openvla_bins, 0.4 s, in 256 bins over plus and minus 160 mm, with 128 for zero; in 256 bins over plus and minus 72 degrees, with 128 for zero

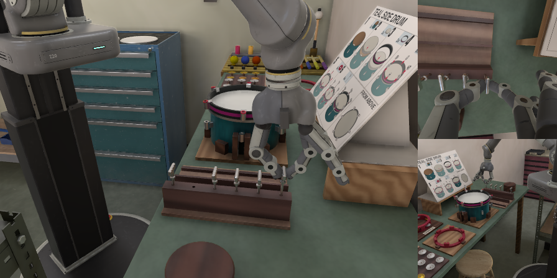R 151 60 615, 12 89 45, 98 -2 -21, 2, tips 0 -14 175, 30 103 172, 0 11 177, -30 104 172. Base. Camera 468, -2 -88 -47

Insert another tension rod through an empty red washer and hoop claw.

128 99 112 128 128 128 1 128 129 129 128 123 130 128 128 128 128 123 130 128 128 128
